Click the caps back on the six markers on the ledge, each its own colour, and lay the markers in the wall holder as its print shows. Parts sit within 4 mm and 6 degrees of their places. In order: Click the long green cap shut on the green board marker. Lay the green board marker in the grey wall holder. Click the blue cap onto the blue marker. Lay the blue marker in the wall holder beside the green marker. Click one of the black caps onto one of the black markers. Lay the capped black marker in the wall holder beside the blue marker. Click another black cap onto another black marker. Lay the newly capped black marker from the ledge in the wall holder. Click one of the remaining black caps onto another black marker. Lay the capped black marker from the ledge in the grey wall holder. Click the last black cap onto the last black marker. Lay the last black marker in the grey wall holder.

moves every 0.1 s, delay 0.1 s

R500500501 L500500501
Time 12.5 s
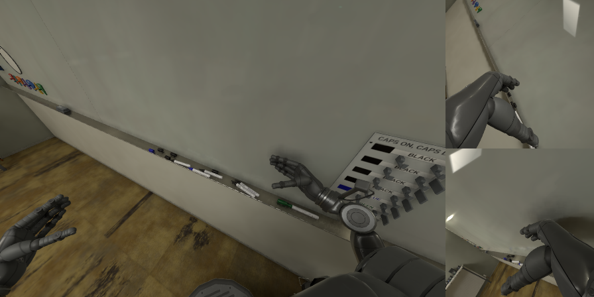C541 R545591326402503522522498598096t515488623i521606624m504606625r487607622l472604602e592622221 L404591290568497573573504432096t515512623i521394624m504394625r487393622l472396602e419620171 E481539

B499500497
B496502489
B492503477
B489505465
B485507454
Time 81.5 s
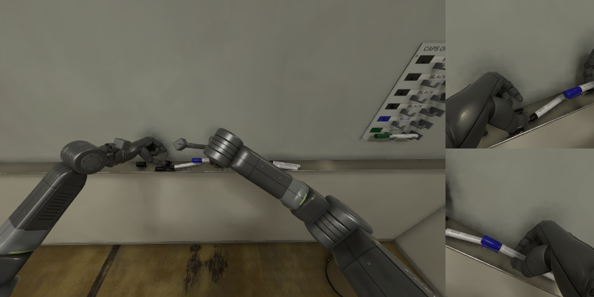C536 R492588352486596526503475597003t515533624i516559626m506544566r490542559l478541553e564582288 L448587353553582524497530405012t515473624i515434625m506457574r490460566l478461560e388593257 E500521

B499472498
B500482499
Rt502506498r500500501 B500492500
hold
hold
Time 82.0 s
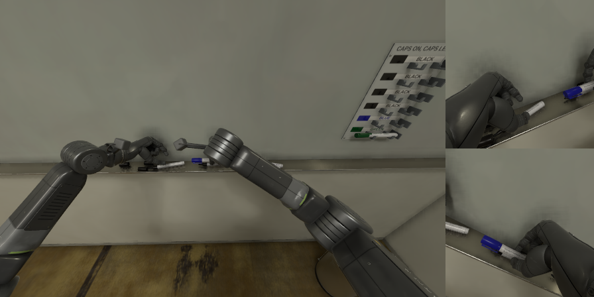C536 R492588352486596526503474597003t516533624i516560626m506544566r490542559l478541553e564583288 L447587353553582524497530405012t515473624i515434625m506457574r490460566l478461560e388593257 E500521

hold
hold
hold
E495495
E475478
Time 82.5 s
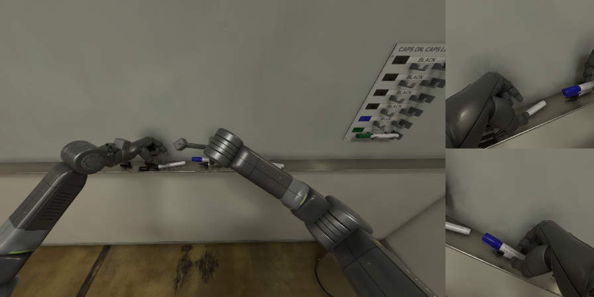C536 R493588352486596526503475597003t517534624i516560626m506544567r490542560l478540553e565583288 L448587353553582524497530405012t515473624i515434625m506457574r490460566l478461560e389593257 E500521

E450456
E432441
E437445
E458464
hold
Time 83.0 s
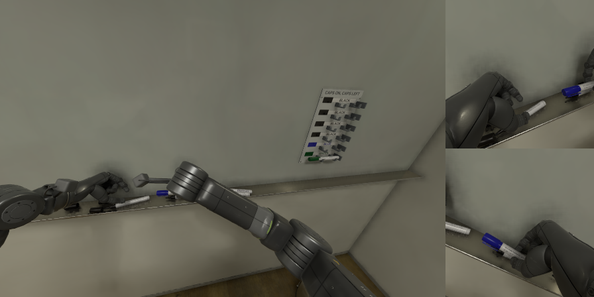C525 R465593346481596522482475595003t517534624i516560626m506544567r490542560l478540553e550588299 L421592337546581535518530406012t515473624i515434625m506457574r490460566l478461560e385598231 E487509

Rt500505499
hold
hold
hold
hold
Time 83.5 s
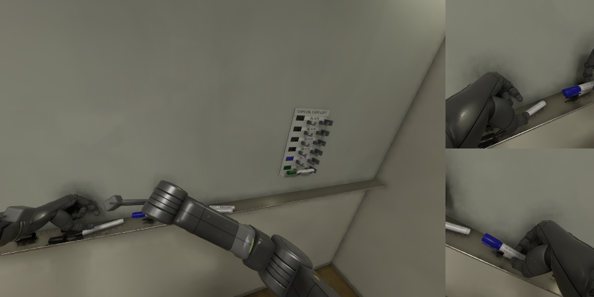C521 R457595343479596521475475593003t516534624i516560626m506544567r490542560l478540553e544589302 L414594331544581538525530408012t515473624i515434625m506457574r490460566l478461560e385600222 E483506

R514493503499500500500
R529486507
R543480511499500500500i500494498
R548479511499499499500
R550478511e538491504
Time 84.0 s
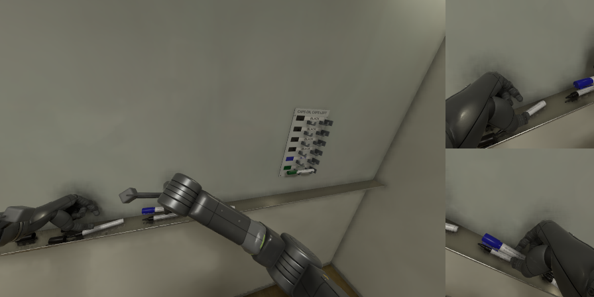C521 R466591345479596520475476594003t516534624i516560626m506544567r490542560l478540553e552589304 L414594331544581538525530408012t515473624i515434625m506457574r490460566l478461560e385600222 E483506

R550477510499499500500i501495499
R551477510
R552478510
R551478510501500500500
R551478509502500500500
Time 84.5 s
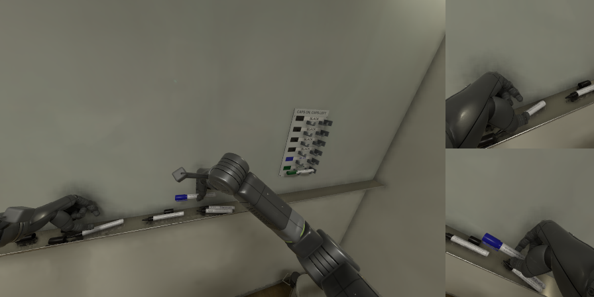C521 R491580351480596518474477594003t516534624i516560626m506544567r490542560l478540553e570585304 L413594331544581538525530408012t515473624i515434625m506457574r490460566l478461560e384600222 E483506

R551478508503500501500
R551479508503500501500e539493490
R552479508504499501500
R552479508505499502500
R551480508506500502500t499505498
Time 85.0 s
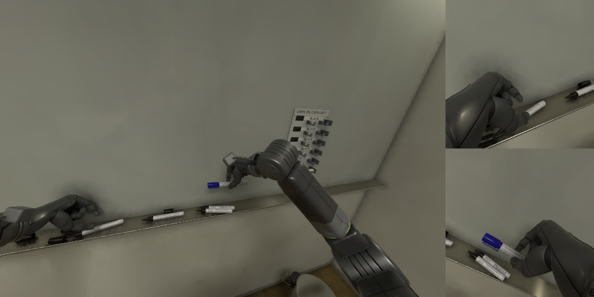C521 R517570356478595523474472592003t516534624i516560626m506544567r490542560l478540553e590582300 L413594331544581538525530408012t515473624i515434625m506457574r490460566l478461560e384600222 E483506

R552481508507500502500
R552481508508500502500
R552482507509500503500
R552483508510500503500
R553484508511500504500
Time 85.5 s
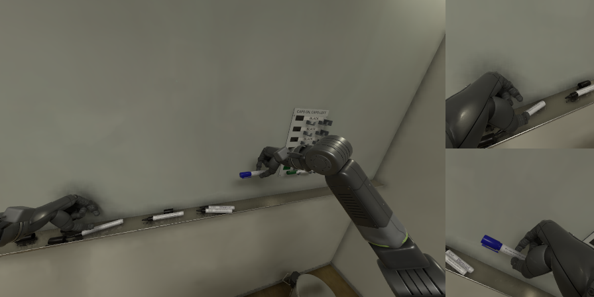C521 R542560360474590535475459588003t515534624i516560626m506544567r490542560l478540553e608581289 L413594331544582538524530408012t515473624i515434625m506457574r490460566l478461560e384600222 E483506

R553485509512499504500e534498466
R553487509513499504500
R553489511514500504500
R552492512515500505500t501507499i501492498r499500499
R552496515515500505500t501505499i501494498
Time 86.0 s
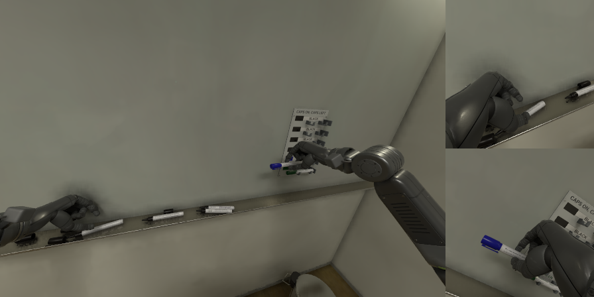C521 R569553366468579552477440577003t515534624i516560626m506544567r490542560l478540553e624580273 L413594331544582538524530408012t515473624i515434625m506457574r490460566l478461560e384600222 E483506

R551499517516500505500
R549506521516500505500e494528496
R545513524516500505500i500494498
R534519525514500504500t501507498i500493498m500500499
R522518522512500503500t501509498i501492498r500501499
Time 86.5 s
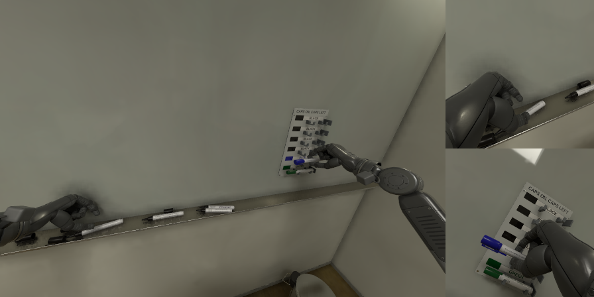C521 R594554376462559571483420558003t515533624i516559626m506544567r490542559l478540553e625589266 L413594331544582538525529408012t515473624i515434625m506457574r490460566l478461560e384600223 E483506

R507510521508500501500t501510497i501491497m500501498r500501498l500501499
R497502522t501511497i502490497m500501498l500501498
R492498521t501509497i501491497m500501498r500501498
R493500516t501505498i501495498m500500499
R496504509t501505499m500499501r500500501l501500501
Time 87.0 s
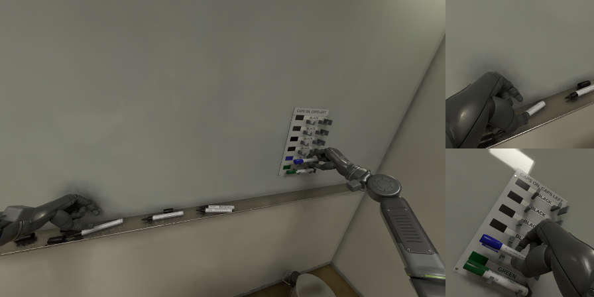C521 R598559388460549577485413548003t516534624i516559626m506545564r490543557l478541552e615596275 L413594331544582538525530408012t515473624i515434625m506457574r490460566l478461560e384600222 E483506

R498507503m500499502r500499502l501499502
R499508499
R499506498
R499503498
hold
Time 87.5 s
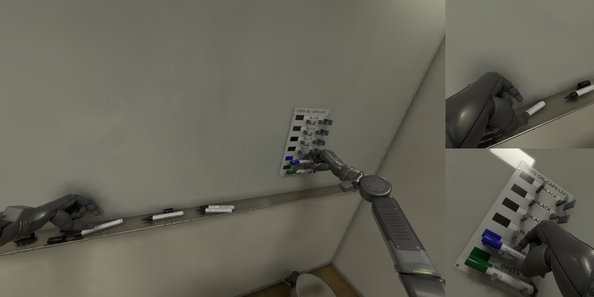C521 R597562391460549577485413548003t516534624i516560625m507544566r490542559l479540553e613597276 L413594331544582538524530408012t515473624i515434625m506457574r490460566l478461560e384600222 E483506

R500499499
hold
hold
R498498498
R497498498
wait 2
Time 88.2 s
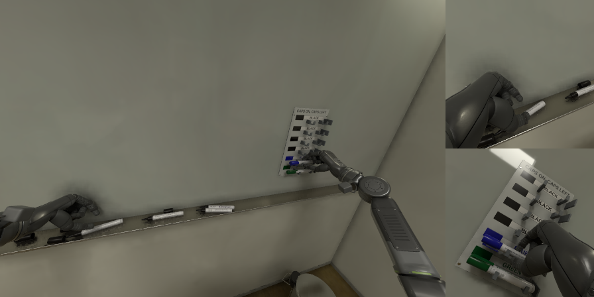C521 R597563391460550577485413548003t516534624i516560625m507544566r490542559l478540553e613597276 L413594331544582538524530408012t515473624i515434625m506457574r490460566l478461560e384600222 E483506

hold
hold
R499498498
R498498498
R497498498
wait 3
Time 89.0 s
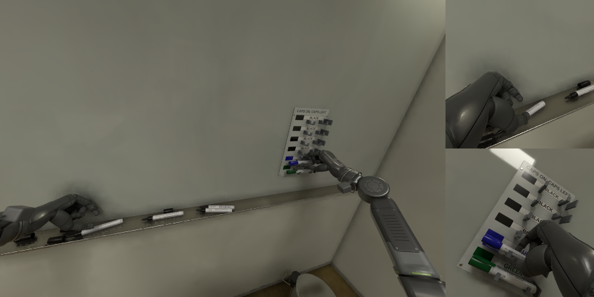C521 R596563391460550577485413548003t516534624i516560625m507544566r490542559l478540553e613598276 L413594331544582538524530408012t515473624i515434625m506457574r490460566l478461560e384600222 E483506

R501498499
R502498499
R502498499
hold
hold
hold
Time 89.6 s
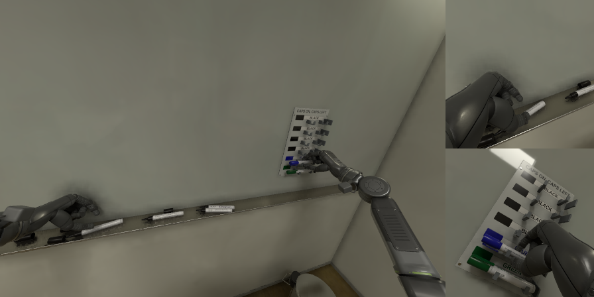C521 R597563391460550577485413548003t516534624i516560625m507544566r490542559l478540553e613597276 L413594331544582538524530408012t515473624i515434625m506457574r490460566l478461560e384600222 E483506

Rt500503499i500497499 L512495500501500500500t500499500i500501500
R500498498t500501500i500499500 L527492502501499500500
R501497496t500499500i500501500 L541491505502499500500
R503495493t500498500i500502500 L545493508502499501500
R505492488t500497500i500502500 L548497511502499501500
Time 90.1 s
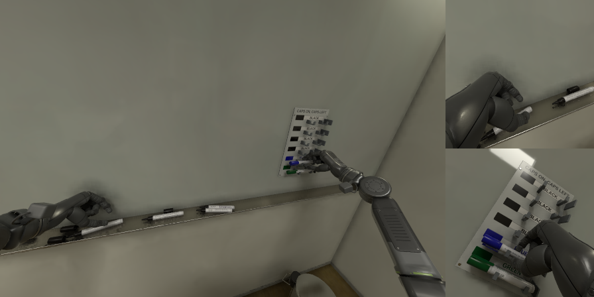C521 R597562390460549577485413548005t516533625i516561626m507544566r490542559l478540553e613597276 L425591333543581540525531408011t515472624i515435625m506457574r490460566l478461560e386601226 E483506

R506490484499499501500t500495500i500504500m500500501r500500501l500500501 L547498513
R505493477495497502500t500493500i500507500m500499503r500498503l500500503 L547501514502499500500
R500498472490494503500i499506500m500499504r500498504 L545503514502498500500
R489505469487492503500m500499504l500500503e519491480 L538505513502498500500
R478510470486491503500m500499504r500499503e515494481 L529506512502499501500
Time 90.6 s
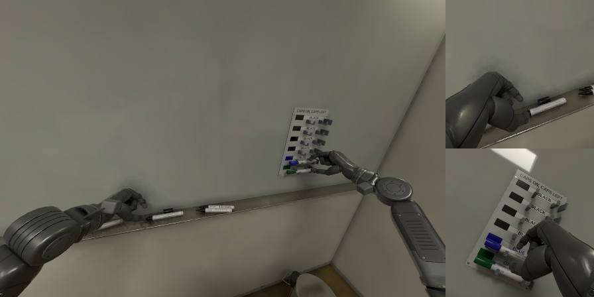C521 R598561380455555570485418555015t516525625i515568625m507543569r490540562l478540556e619596269 L448592340541580543527534410011t515472624i515435625m506457574r490460566l478461560e398606240 E483506

R469514473486491503500i500501500r500500502l500500502e510497485 L515504507
R464515478486491504500m500500502r500500502e506497491
R462515482486491504500m500501502r500500502
R462516486486491503500r500500502l501499501
R467514490487491503500
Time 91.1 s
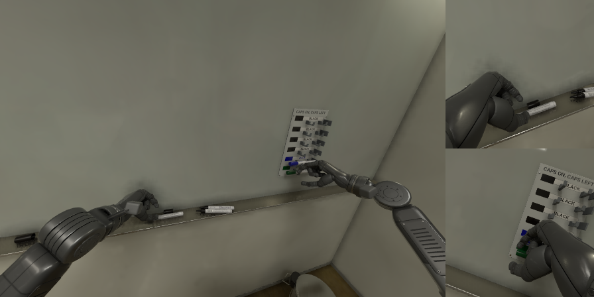C521 R581570369442566547481432571017t515525625i515570626m507543573r490540565l478540558e624594263 L454594343540580544527536411011t515472624i515435625m506457574r490460566l478461560e404608244 E483506

R472510492487491503500
R472509493489494502500l500499501
R469511493491498500500
R462514494493500498500
R457516495493500498500
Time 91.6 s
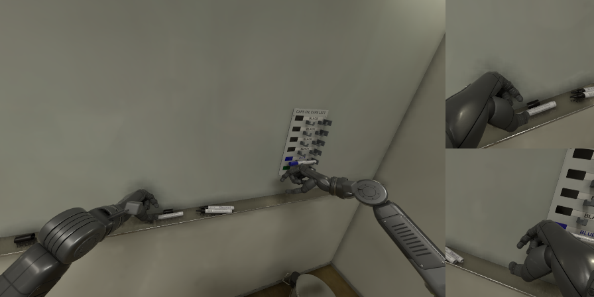C521 R566577364436572528475446581017t515525625i515570626m507543574r490540566l478539560e624592266 L454594343540580544527536411011t515472624i515435625m506457574r490460566l478461560e404608244 E483506

R453517496493500498500
R453517497493500498500
R453517498494500497500
R453517499494500497500
R453517500494500498500
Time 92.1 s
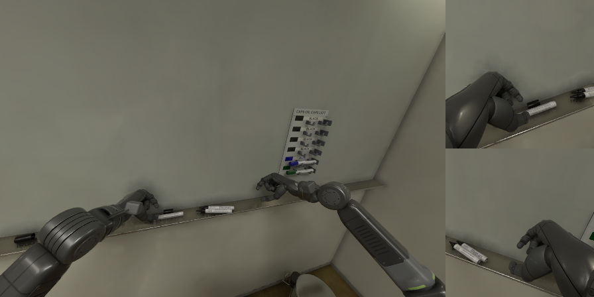C521 R543586363439577519473458586017t515525625i515570626m507543574r490540566l478539560e618594273 L454594343540580544527536411011t515472624i515435625m506457574r490460566l478461560e404608244 E483506

R454516501493500498500
R460514502493500498500
R468510503494500498500
R483505502496500498500
hold
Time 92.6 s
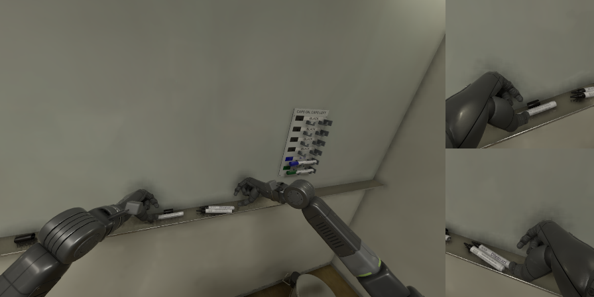C521 R523594364442581509472469591017t516525625i515570626m507543574r490540566l478539560e605598283 L454594343540580544527536411011t515472624i515435625m506457574r490460566l478461560e404608244 E483506

R500498499
hold
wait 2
L499500499
R500499499 L498500499
L497500499
